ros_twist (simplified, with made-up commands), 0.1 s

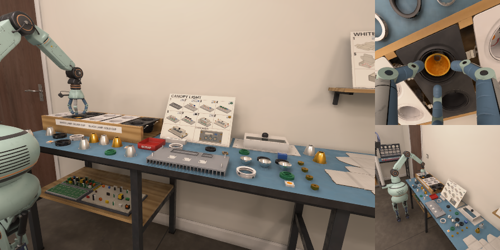R 18 -537 927, 1 0 -100, 62 -78 0, 56, tips 0 -36 146, 31 18 146, -31 18 147. Base. Camera -1078 423 1150, 32 -92 -22, -94 -33 3

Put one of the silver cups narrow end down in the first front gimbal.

twist: {linear: {x: -0.047, y: 0.024, z: 0.011}, angular: {x: 0.00, y: 0.00, z: 0.17}}
gripper: {position: 0.060}
thumb: {thumb_x: 0.000, thumb_y: -0.031, thumb_z: -0.003}
index: {index_x: 0.025, index_y: 0.017, index_z: -0.004}
middle: {middle_x: -0.026, middle_y: 0.011, middle_z: -0.009}
cmd_vel: {linear: {x: 0.000, y: 0.000}, angular: {z: 0.00}}
